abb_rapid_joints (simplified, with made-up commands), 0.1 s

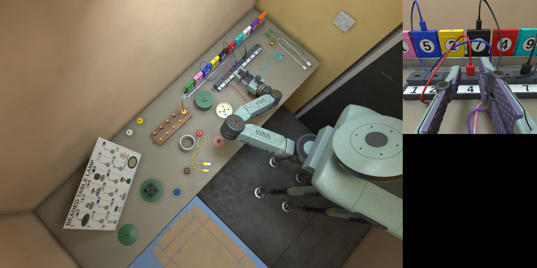R joints -18 102 113 136 -9 -96 65, 687 -288 84, 95 -25 -21, -26 -97 -2, 27. Torso joints 607. Base. Camera 564 418 1440, 10 -21 -97, -87 -49 1
MoveAbsJ [-17.8,102.3,112.8,136.0,-8.5,-96.3,64.5], v10, fine, tool0;
g_MoveTo 27.0;
Set_torso [607.4];
Set_base [0.0,0.0,0.0];

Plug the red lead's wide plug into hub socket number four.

MoveAbsJ [-20.8,105.2,104.6,139.2,-23.3,-92.9,69.2], v400, fine, tool0;
Set_base [0.0,-0.1,0.0];
